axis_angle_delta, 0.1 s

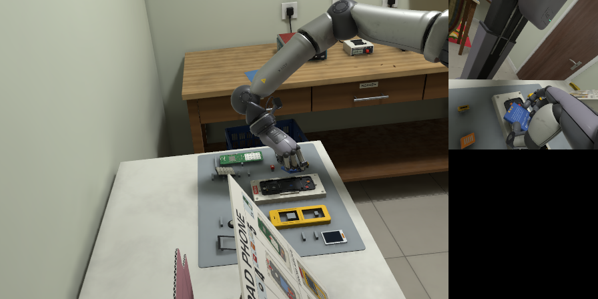R 384 -296 865, -21 2 -98, -35 93 10, 18, tips 14 18 91, 14 60 92, 5 37 56, -9 35 50. Base. Camera 696 491 1418, -16 -85 -50, -97 24 -9

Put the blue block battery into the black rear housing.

position: 0.8 1.6 -0.4; rotation: -0.13 0.26 -0.96 18.3; gripper: 1.4; thumb: 0.0 0.2 -0.1; index: 0.0 -0.4 -0.1; middle: 0.0 0.0 0.0; ring: 0.0 0.0 0.0
base: 0.0 0.0 0.0
